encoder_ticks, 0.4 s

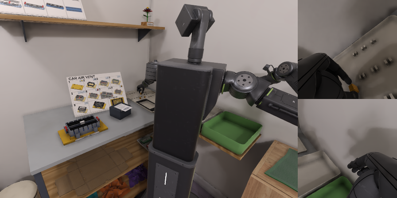R joints -40 68 66 140 106 -73 35, 325 -268 307, -11 51 -85, 98 18 -2, 81, tips 13 -10 103, 18 89 104, 3 90 105, -11 90 102, -24 88 86. L joints 83 15 133 43 16 27 -116, 563 602 23, 1 9 -100, -16 -98 -9, 7, tips 12 -26 105, 13 -54 105, 5 -36 63, -8 -34 55, -18 -33 50. Torso joints 732. Base. Camera -657 -159 578, 81 44 -40, 49 -87 4
1594,2817,2797,3646,3255,1222,2451,81,13,-10,103,18,89,104,3,90,105,-11,90,102,-24,88,86,2990,2217,3563,2538,2236,2350,731,7,12,-26,105,13,-54,105,5,-36,63,-8,-34,55,-18,-33,50,732,0,0,2048

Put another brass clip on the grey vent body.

1594,2817,2797,3646,3255,1222,2451,81,13,-10,103,18,89,104,3,89,105,-11,90,102,-24,88,86,2990,2217,3563,2538,2236,2350,731,0,12,-31,104,13,-50,105,5,-36,63,-8,-34,55,-17,-33,50,732,0,0,2048
